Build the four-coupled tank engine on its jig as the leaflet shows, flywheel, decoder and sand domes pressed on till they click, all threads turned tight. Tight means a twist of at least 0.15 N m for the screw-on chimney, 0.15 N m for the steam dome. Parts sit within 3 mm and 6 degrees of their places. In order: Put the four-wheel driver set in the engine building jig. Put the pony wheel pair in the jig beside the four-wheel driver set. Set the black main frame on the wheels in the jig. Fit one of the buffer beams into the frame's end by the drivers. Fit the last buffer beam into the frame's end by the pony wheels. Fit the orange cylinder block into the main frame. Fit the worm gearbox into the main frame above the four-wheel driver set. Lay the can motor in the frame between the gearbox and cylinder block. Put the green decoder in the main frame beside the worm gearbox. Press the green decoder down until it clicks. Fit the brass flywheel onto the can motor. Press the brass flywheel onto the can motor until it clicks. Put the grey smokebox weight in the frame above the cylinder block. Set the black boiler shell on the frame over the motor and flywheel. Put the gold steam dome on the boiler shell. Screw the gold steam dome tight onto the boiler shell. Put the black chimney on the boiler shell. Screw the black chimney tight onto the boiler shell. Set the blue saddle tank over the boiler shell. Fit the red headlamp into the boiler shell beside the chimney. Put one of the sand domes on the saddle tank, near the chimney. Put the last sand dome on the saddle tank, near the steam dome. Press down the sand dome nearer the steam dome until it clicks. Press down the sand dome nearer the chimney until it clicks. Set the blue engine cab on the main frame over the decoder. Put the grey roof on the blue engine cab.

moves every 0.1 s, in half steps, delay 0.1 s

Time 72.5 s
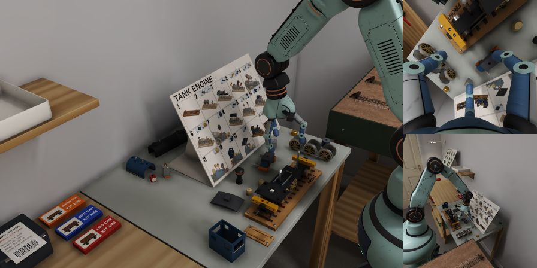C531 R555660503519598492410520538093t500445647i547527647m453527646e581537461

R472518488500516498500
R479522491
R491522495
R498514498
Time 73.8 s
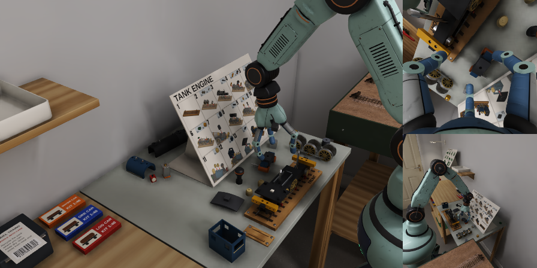C531 R550666501519598490415522548093t500446647i547527647m453527646e577540463

Rt500520503
Rt500521501
Rt500525497
Rt500523495
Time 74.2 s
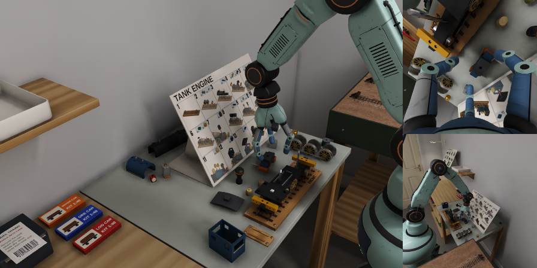C531 R550666501519598490415522548077t500476650i550529647m450529647e577540463

hold
Rt500506498
hold
hold
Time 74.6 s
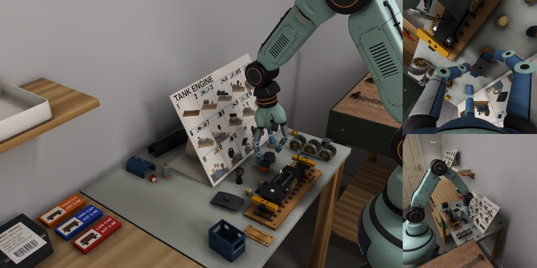C531 R550666501519598490415522548065t500494645i550529647m450529646e577540463

R500520500500500498500
R500540500
R500544500
R500534500
